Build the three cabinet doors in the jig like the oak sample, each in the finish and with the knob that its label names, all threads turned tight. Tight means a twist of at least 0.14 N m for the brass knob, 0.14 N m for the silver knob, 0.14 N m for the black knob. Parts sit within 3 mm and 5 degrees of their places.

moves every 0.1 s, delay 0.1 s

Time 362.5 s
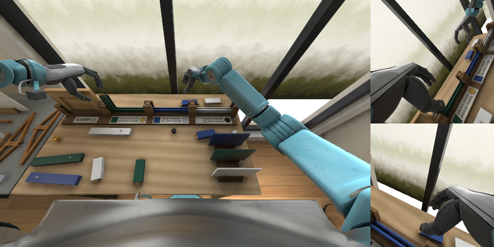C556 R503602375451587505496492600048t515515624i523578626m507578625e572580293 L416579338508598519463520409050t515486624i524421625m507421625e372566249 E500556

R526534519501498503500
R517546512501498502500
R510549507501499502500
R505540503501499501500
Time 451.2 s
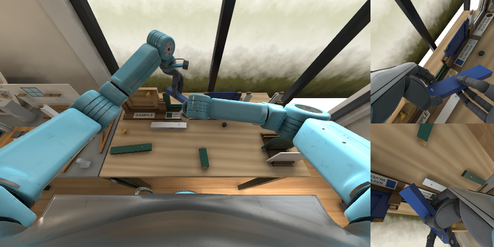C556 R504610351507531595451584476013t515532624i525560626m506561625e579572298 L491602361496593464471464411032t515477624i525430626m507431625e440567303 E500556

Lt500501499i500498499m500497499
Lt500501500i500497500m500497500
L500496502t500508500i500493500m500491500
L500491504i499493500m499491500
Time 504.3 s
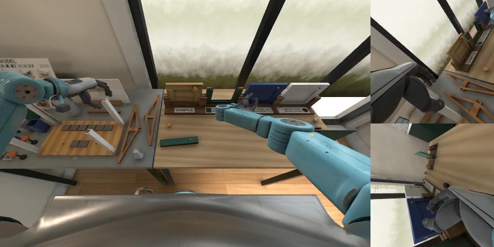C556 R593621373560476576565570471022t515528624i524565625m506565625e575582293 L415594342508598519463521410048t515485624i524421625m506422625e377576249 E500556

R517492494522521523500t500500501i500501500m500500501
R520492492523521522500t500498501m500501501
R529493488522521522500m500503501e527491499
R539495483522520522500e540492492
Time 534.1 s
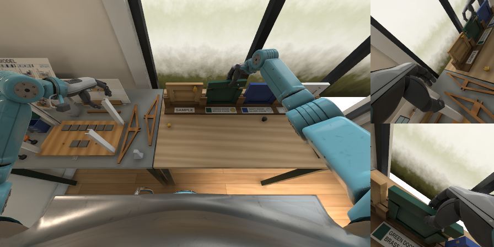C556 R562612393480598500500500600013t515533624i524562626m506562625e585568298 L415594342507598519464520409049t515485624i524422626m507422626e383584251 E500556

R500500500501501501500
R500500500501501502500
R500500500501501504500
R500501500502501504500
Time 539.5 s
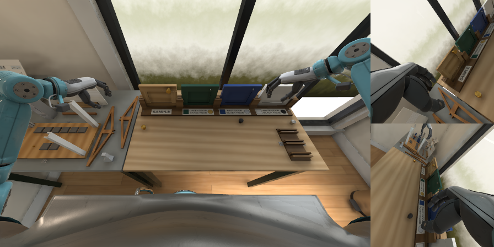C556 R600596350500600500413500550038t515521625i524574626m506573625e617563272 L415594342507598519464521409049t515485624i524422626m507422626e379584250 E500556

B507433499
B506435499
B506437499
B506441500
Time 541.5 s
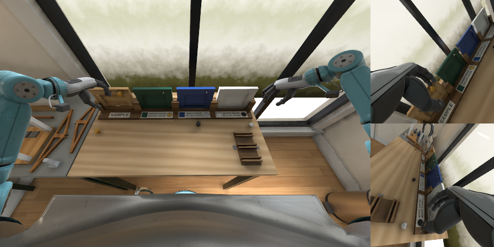C556 R600607350500600500413500550038t515521625i524574626m506573625e619566271 L415594342507598519464521409049t515485624i524422626m507422626e383584251 E500556

R497558501
R496557501
R497553501
R498540501
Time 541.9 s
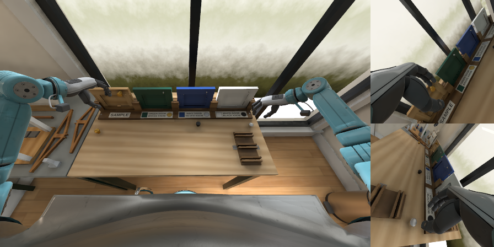C556 R598631350500600500413500549038t515521625i524574626m506573625e614575272 L415594342507598519464520409049t515485624i524422626m507422626e383584251 E500556

R498526501
R499513501
R500504500
hold
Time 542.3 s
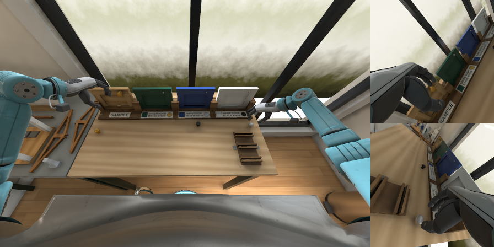C556 R598641351500600500413500550038t515521625i524574626m506573625e609579274 L415594342507598519464521409049t515485624i524422626m507422626e383584251 E500556

hold
hold
R500505500
R500510500
R500517500
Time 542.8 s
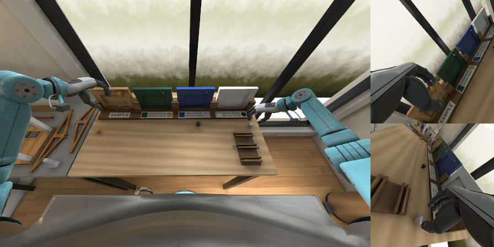C556 R598642351500600500413500550038t515521625i524574626m506573625e609579274 L415594342507598519464521409049t515485624i524422626m507422626e383584251 E500556

R501520500501500500500
R501520500
R501517500t500505500i500496500m500497500
R500512501t500507500i500493500m500495500
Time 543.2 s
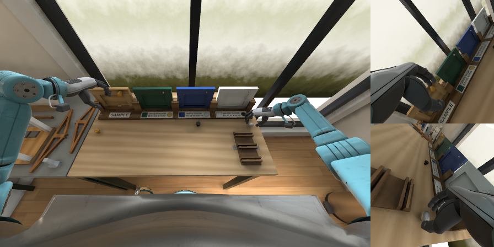C556 R598650351500600501413499550038t515521625i524573626m506573625e606581276 L415594342507598519464520409049t515485624i524422626m507422626e383584251 E500556

R500508500t500507500m500495500
R500504500t500506500i500493500m500495500
R500502500t500505500i500493500m500495500
Rt500505500i500493500m500495500
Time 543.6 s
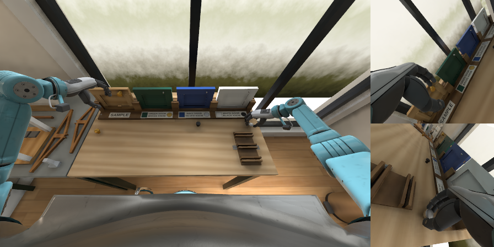C556 R598653351500600501413500550023t515528625i524566626m506567625e603582277 L415594342507598519464521409049t515485624i524422626m507422626e383584251 E500556

Rt500500499i500498500m500495500
Ri499499499m500494500
Rt501506498i499495498m500499499
Rt501512497i499493498m500499498
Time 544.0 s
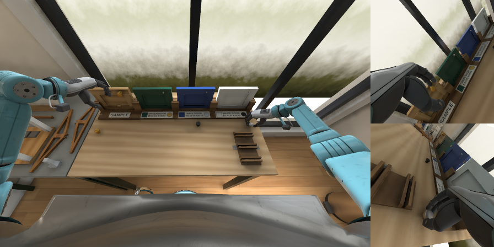C556 R598653351500600501413500550021t515527625i524563626m506563626e603582278 L415594342507598519464521409049t515485624i524422626m507422626e383584251 E500556

Rt501512498
Rt501510498m500498499
hold
Rm500497499
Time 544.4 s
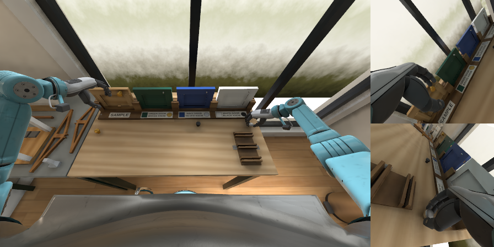C556 R598653351500600501413500550019t514529624i524563626m507564625e603582278 L415594342507598519464521409049t515485624i524422626m507422626e383584251 E500556

R500499500
R500495500t502510498
R500489500
R500481500i499493498
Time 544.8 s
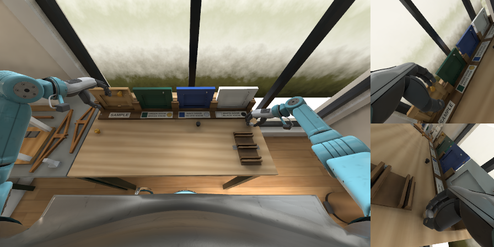C556 R598652351500600501413500550019t514529624i524563626m507564625e604581277 L415594342507598519464520409049t515485624i524422626m507422626e383584251 E500556

R500476499m500496499
R500478500
R500485500
R499493500t502511498
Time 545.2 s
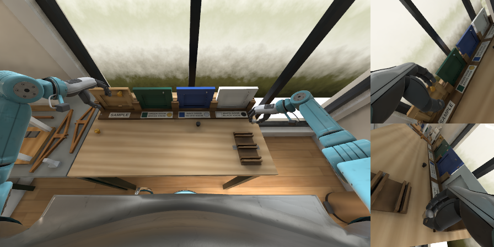C556 R598643351500600501413500550019t514529625i525563626m507564625e608580274 L415594342507598519464521409049t515485624i524422626m507422626e383584251 E500556

Ri498492498
R500500500t502511497
hold
hold
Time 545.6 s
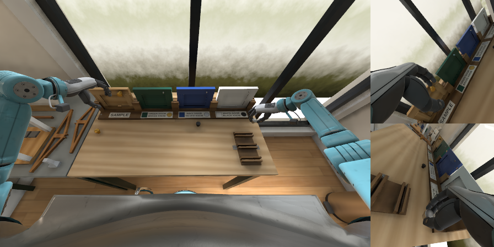C556 R598642351500600501413500550019t514529625i524563626m507564625e609580273 L415594342507598519464521409049t515485624i524422626m507422626e383584251 E500556

hold
hold
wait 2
R497498500503496496500e506497496
R494495500507492492500
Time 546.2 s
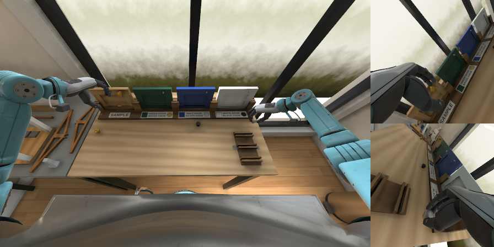C556 R598642351500600501413500549019t514529625i524563626m507564625e609580273 L415594342507598519464520409049t515485624i524422626m507422626e383584251 E500556

R491492499512487487500
R488490498517482482500
R486488498520478479500
R485487499521477477500
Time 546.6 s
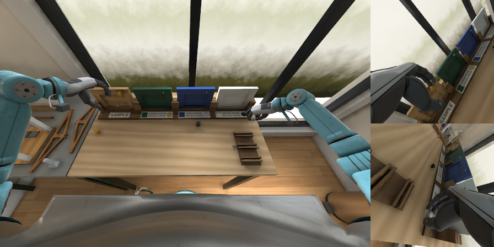C556 R594638351520595523406512531019t514529625i524563626m507564625e614579267 L415594342507598519464521409049t515485624i524422626m507422626e383584251 E500556

R485488499521477477500
R486488499521477477500
R487489498522476477500
R487490498521476477500
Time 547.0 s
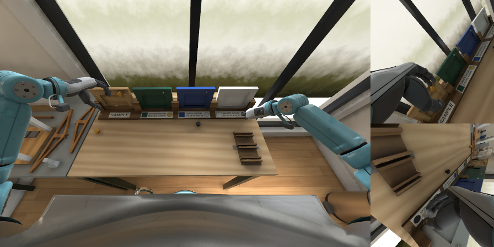C556 R589632352535573559408539506019t514529625i524563626m507564625e619577260 L415594342507598519464521409049t515485624i524422626m507422626e383584251 E500556

R486490500519477476500
R485491501516479475500
R481495502511481471500
R477497504506484467500
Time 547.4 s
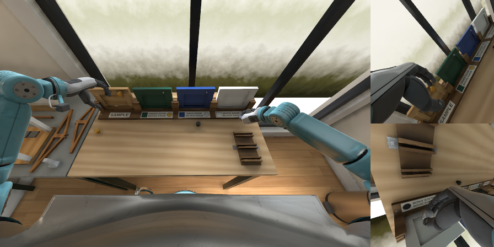C556 R583627353532541585429570493019t514529625i524563626m507564625e621577257 L415594342507598519464520409049t515485624i524422626m507422626e383584251 E500556

R474498506502487465500
R472498506500488463500 L501500501t500497500i500503500m500503500
R472499506500488462500 L507501504499499499500t500495500i500506500m500506500
R473499506500488463500 L517502508498498498500t500495500
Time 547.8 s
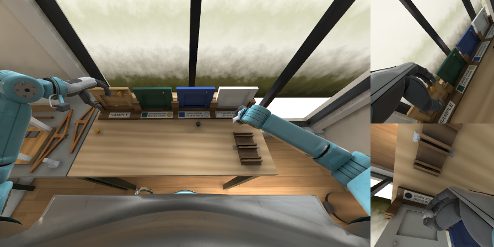C556 R571626356530522593476596485019t514529625i524563626m507564625e612583266 L415594343507598519464520409046t515484625i524423626m507423626e383584251 E500556

R473499506500489463500 L531503515497497496500t500495500i500505500m500505500
R473499505500489463500 L542504522497495494500m500502499
R473499505500489463500 L549505526496494493500t501487498i499507499m499507498
R474499506500488463500 L552506526495494493500t500499500i500501500m500501500
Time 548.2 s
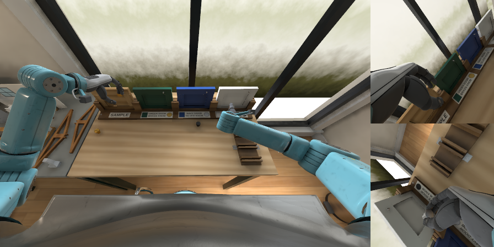C556 R560625358521508597532594485019t514529625i524563626m507564625e598587277 L430595350513598515471518406035t515479625i524429626m507429625e389587260 E500556

R474499506500488463500 L553506527495494492500i500499500m500499501
R474499505500489463500 L553506527496494492500
R473498505500490462500 L553506527496494493500
R473496506499491462500 L553506526495494493500
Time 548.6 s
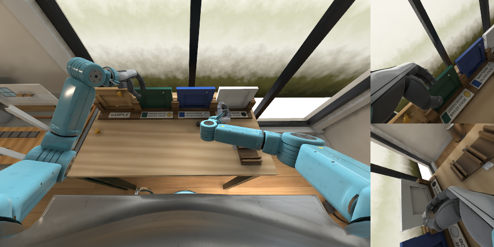C556 R548624361507500600578563495019t514529625i524563626m507564625e584588285 L452598361522597509481514403034t515477624i524429626m506429626e405590275 E500556

R472493507499494462500 L553507526495494493500
R471492507500497462500 L553507527496494492500
R472492508500499465500 L553507527496494492500e538488523
R475491510500500469500 L552507526495494493500e529479524
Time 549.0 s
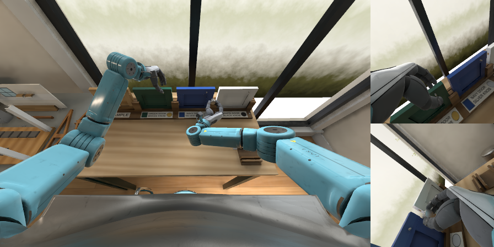C556 R536621363499500600599511501019t514529625i524563626m507564625e568587290 L475601372532595504490508401034t515478625i524429626m506429626e424589287 E500556

R483494513500500478500 L549507525496494493500e530478522
R490497515500500487500 L544509523496494493500e534482516
R497499513 L533512517497496495500
R499500509 L520514511499497497500
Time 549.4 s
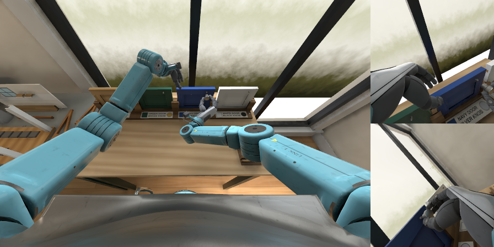C556 R529619369499500600598483501019t514529625i524563626m507564625e554586291 L496604382540592500499501400034t515478625i524429626m506429626e438580296 E500556

R500500505 L508513505500498498500
R500500502 L502509501
R500500501 L499505500
hold
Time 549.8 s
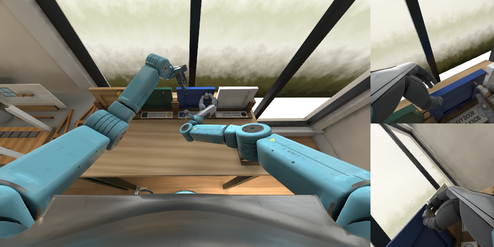C556 R529619371499500600599483501019t514529625i524563626m507564625e552586291 L499608384542591501501500400034t515478625i524429626m506429626e443579297 E500556

hold
hold
R500500500500500499500 L500500500
hold
L499500500
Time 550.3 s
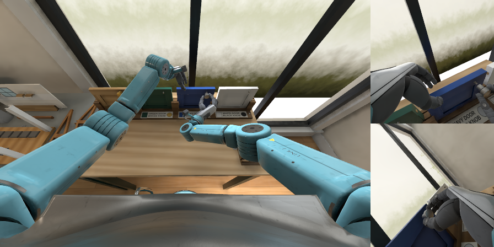C556 R529619371499500600598482501019t514529625i524563626m507564625e552586291 L499609384542591501501500400034t515478625i524429626m506429626e443579296 E500556

hold
hold
hold
L501505500
Rt503511497m499496498 L502509500499500500500
